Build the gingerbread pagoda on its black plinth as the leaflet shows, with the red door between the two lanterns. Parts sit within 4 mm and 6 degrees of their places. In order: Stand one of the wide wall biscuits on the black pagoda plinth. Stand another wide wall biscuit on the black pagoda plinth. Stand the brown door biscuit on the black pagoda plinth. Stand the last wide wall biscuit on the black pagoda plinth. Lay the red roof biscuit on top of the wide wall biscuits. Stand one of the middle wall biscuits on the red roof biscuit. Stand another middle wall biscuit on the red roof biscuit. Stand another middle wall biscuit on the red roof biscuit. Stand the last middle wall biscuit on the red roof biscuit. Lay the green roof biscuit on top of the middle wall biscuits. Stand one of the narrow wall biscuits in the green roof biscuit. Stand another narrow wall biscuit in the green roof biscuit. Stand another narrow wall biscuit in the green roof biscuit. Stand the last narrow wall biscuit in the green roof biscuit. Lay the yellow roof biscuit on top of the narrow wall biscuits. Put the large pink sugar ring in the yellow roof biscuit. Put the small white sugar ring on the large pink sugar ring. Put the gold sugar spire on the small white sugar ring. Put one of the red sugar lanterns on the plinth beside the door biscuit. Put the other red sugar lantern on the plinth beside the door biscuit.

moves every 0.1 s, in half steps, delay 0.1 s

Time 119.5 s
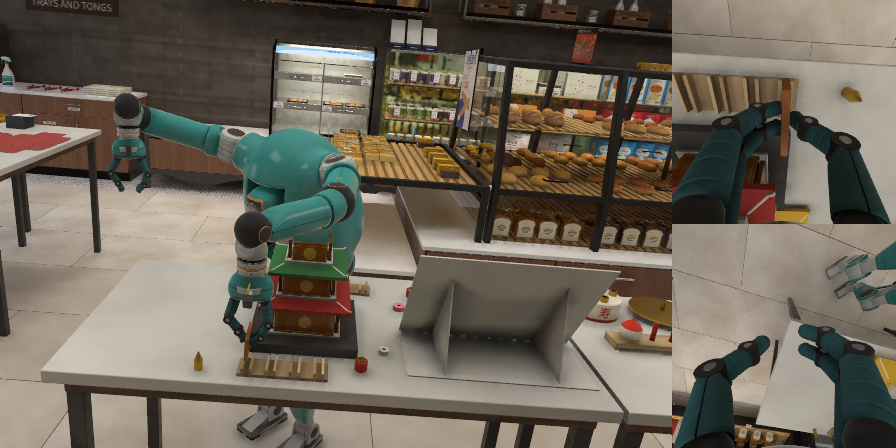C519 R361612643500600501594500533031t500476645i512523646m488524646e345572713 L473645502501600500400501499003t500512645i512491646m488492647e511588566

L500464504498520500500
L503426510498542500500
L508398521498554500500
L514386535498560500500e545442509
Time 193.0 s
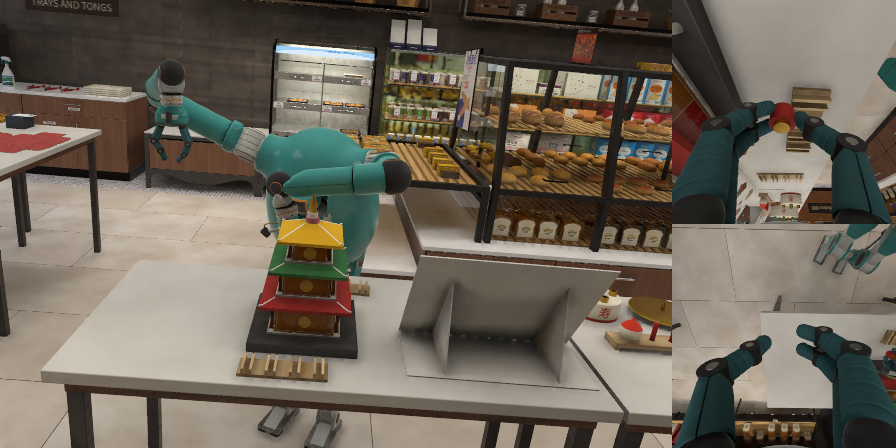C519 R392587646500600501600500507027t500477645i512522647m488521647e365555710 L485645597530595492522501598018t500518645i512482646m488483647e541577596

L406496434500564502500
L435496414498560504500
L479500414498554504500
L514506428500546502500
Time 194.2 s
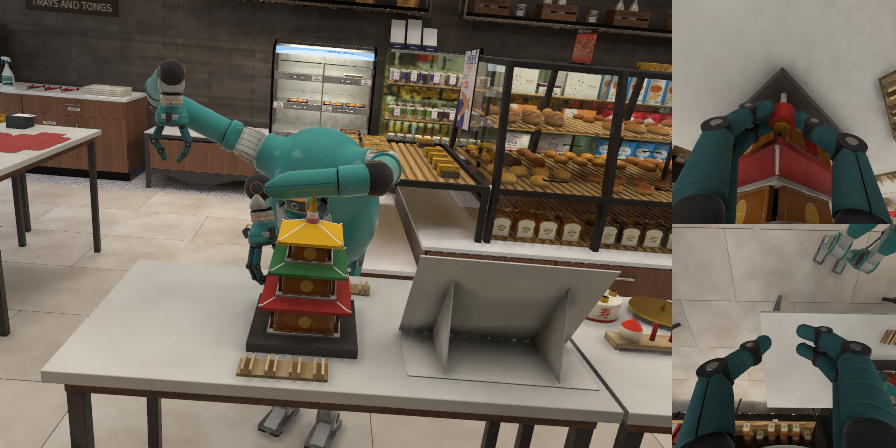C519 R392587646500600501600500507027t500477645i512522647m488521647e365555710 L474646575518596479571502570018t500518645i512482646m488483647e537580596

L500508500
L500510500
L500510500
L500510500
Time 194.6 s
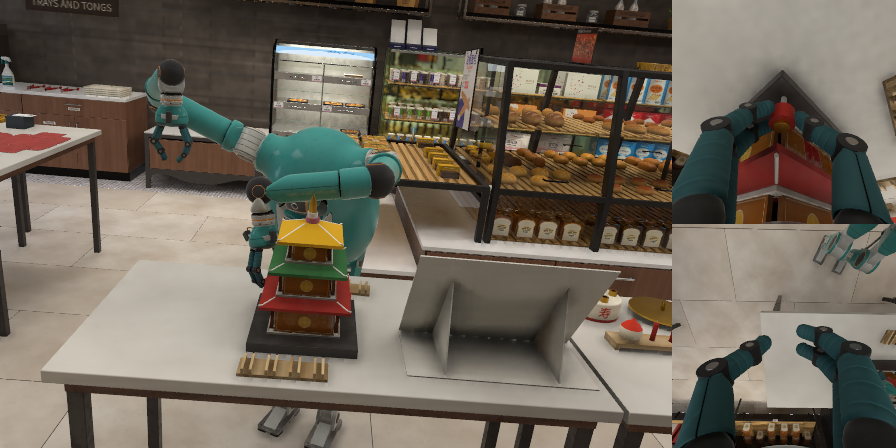C519 R392587646500600501600500507027t500477645i512522647m488521647e365555710 L474648575517596480571502570018t500518645i512482646m488483647e537580596

L500510500
L500508500
hold
hold
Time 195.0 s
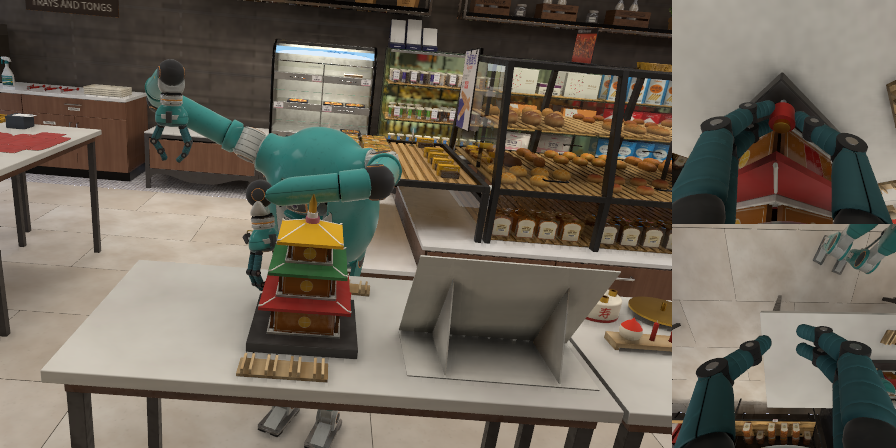C519 R392587646500600501600500507027t500477645i512522647m488521647e365555710 L474650575517596480571502570018t500518645i512482646m488483647e537582596

hold
L500510500
L500518500
L500516500
L500510500t500495498i500505498m500505498
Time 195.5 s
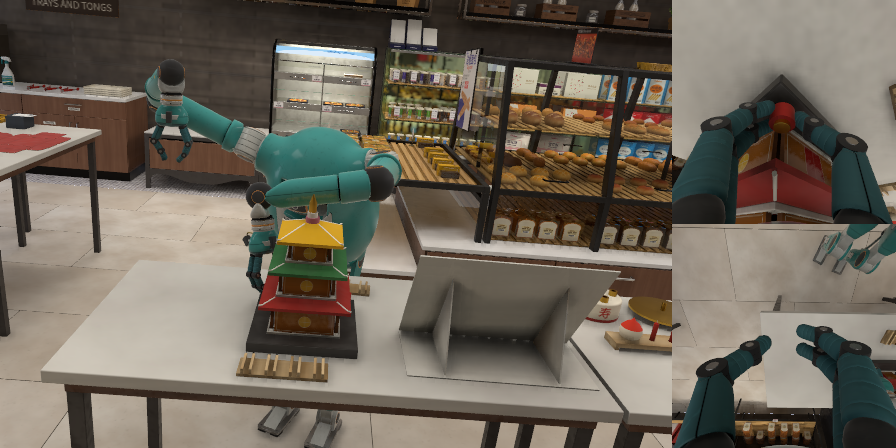C519 R392587646500600501600500507027t500477645i512522647m488521647e365555710 L474652575517596480571502570018t500518645i512482646m488483647e537583596

Lt500498499i500502499m500502499
Lt500501500i500499500m500499500
Lt500502500i500497500m500497500
Lt500503500i500496500m500496500
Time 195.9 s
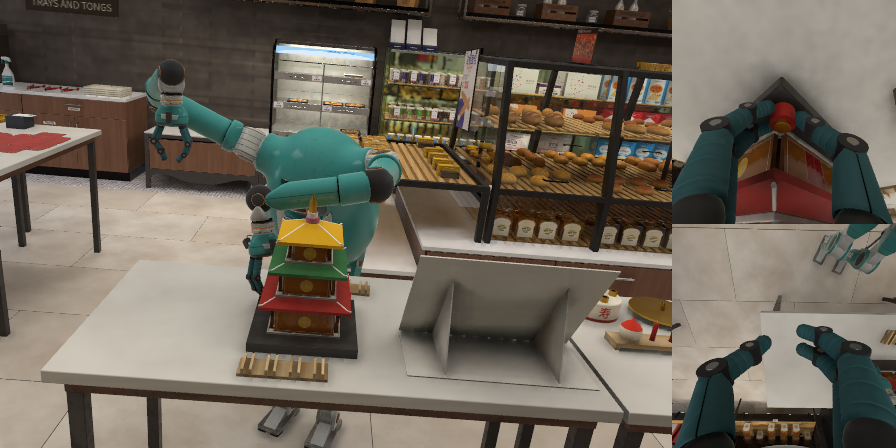C519 R392587646500600501600500507027t500477645i512522647m488521647e365555710 L474653575517596479571502570020t500519645i512482646m488482646e537583596

Lt500504500i500495500m500495500
Lt500507500i500494500m500493500
Li500495500
hold
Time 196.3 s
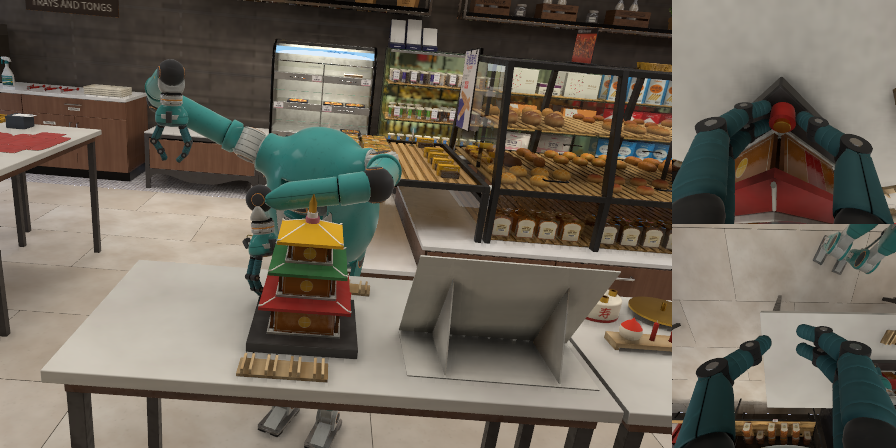C519 R392587646500600501600500507027t500477645i512522647m488521647e365555710 L474653575517596480571502570032t500525645i512476646m488476647e537583596

hold
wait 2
L498498502
L495498507
L489498513
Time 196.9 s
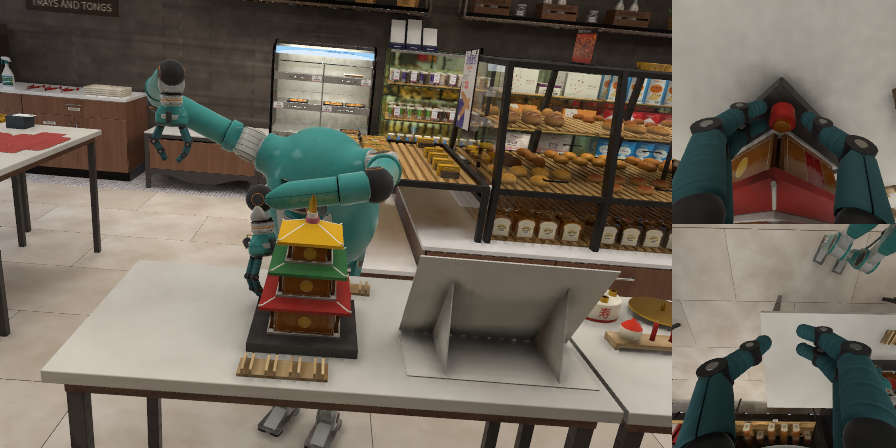C519 R392587646500600501600500507027t500477645i512522647m488521647e365555710 L473653576517596479571502570037t500527645i512474646m488474647e536583596

L478496522
L473492533
L485482548504502504500
L502472560509506505500
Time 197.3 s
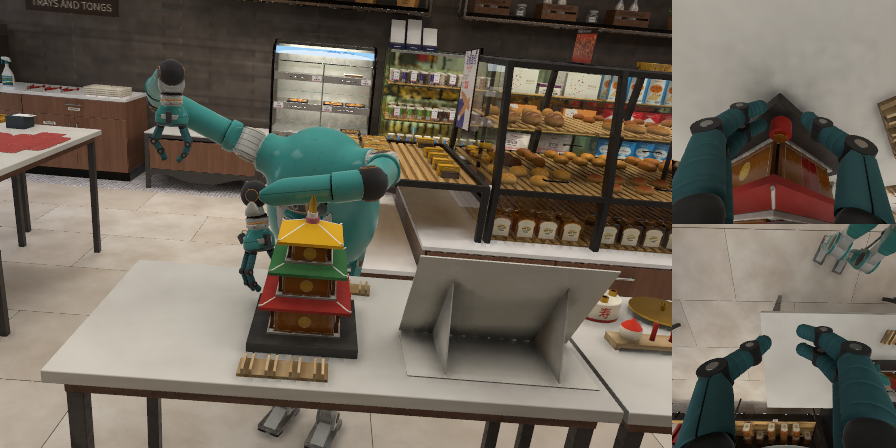C519 R391587646500600501600500507027t500477645i512522647m488521647e365555710 L469651583516597481572502569037t500527645i512474646m488474647e533582597

L522460572511508507500e538472496
L537452583511508509500e554468496
L545448584513508509500e560466500
L547444583513508509500e561470502
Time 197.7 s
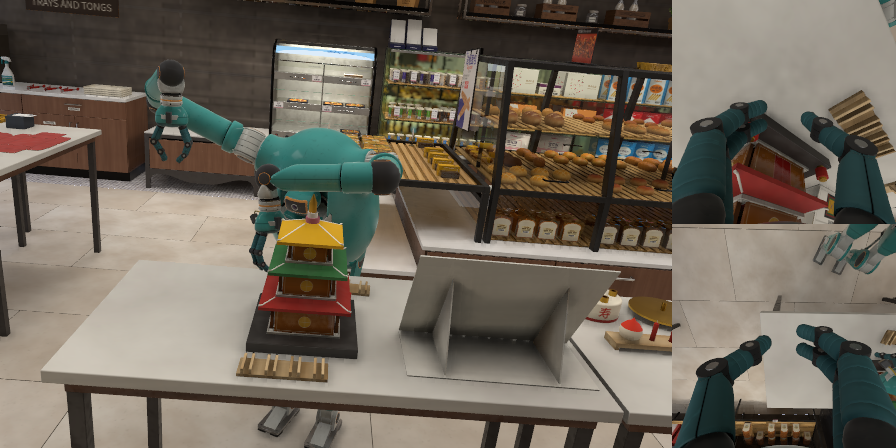C519 R392587646500600501600500507027t500477645i512522647m488521647e365556710 L475641600508599487576502565037t500527645i512474646m488474647e544576596

L547450585515510508500e551476505
L543456580515510506500
L533470565513508507500
L525492546513506505500
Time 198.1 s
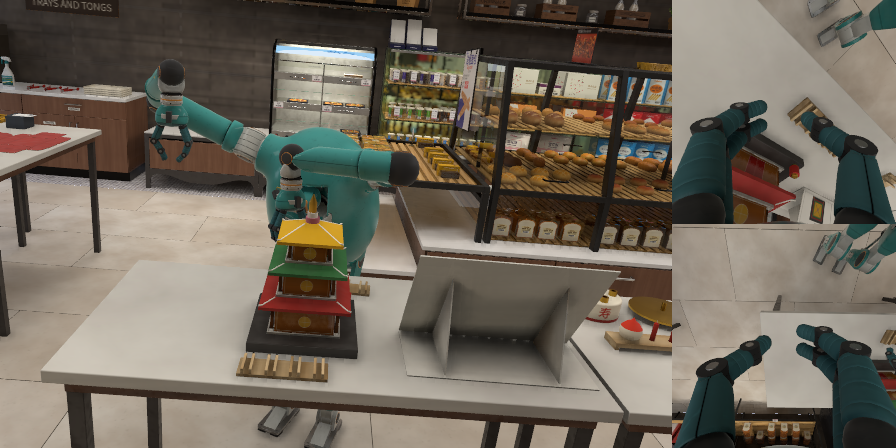C519 R392587646500600501600500507027t500477645i512522647m488521647e365556710 L483632617501600496580502560037t500527645i512474646m488474647e554571597

L513500523
hold
hold
hold
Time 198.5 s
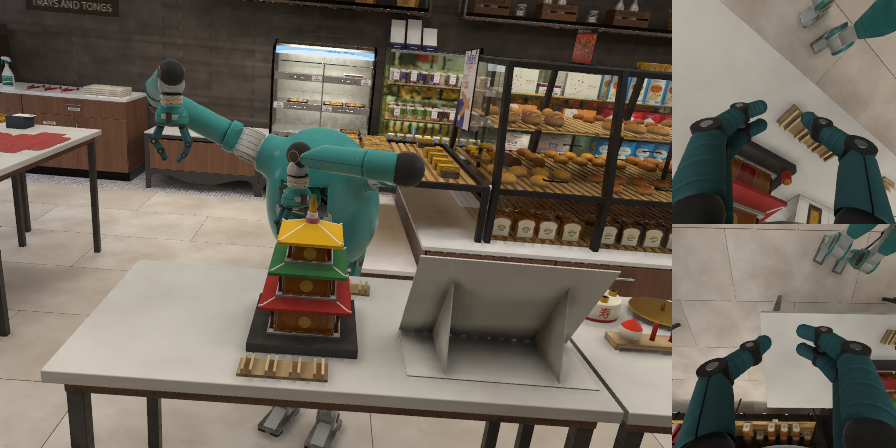C519 R392587646500600501600500507027t500477645i512522647m488521647e365556710 L485632620500600499581500558037t500527645i512474646m488474647e555572597

hold
hold
hold
hold
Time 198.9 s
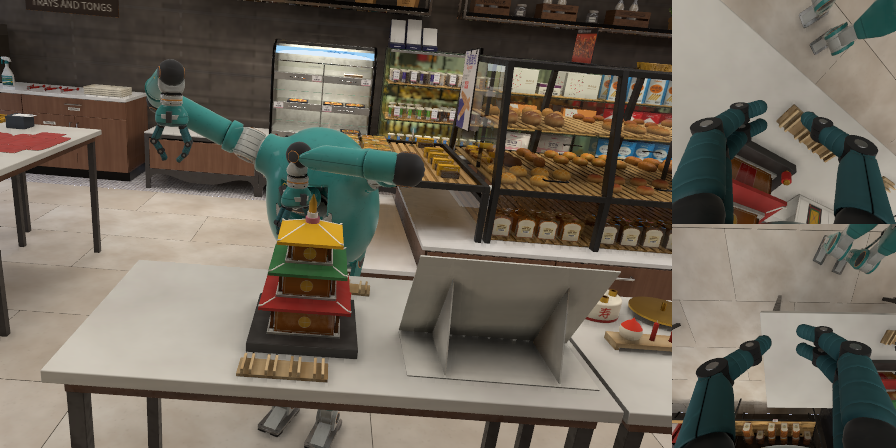C519 R392587646500600501600500507027t500477645i512522647m488521647e365556710 L485632620500600499581500558037t500527645i512474646m488474647e555572597

hold
hold
hold
hold
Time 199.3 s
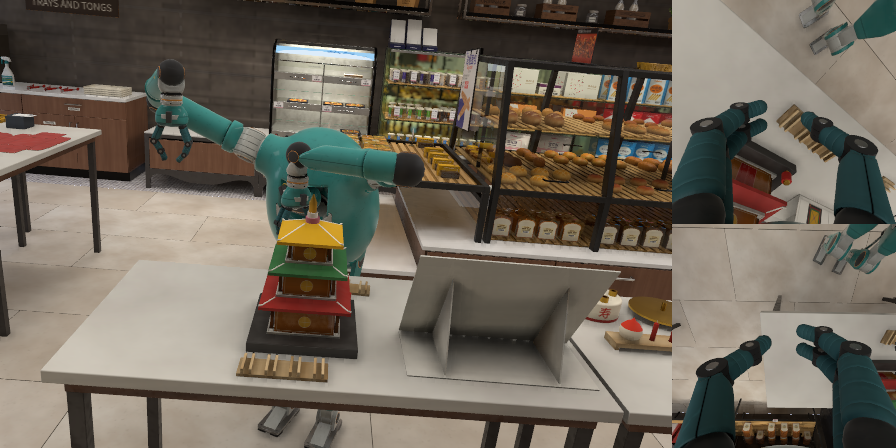C519 R392587646500600501600500507027t500477645i512522647m488521647e365556710 L485632620500600499581500558037t500527645i512474646m488474647e555572597

done
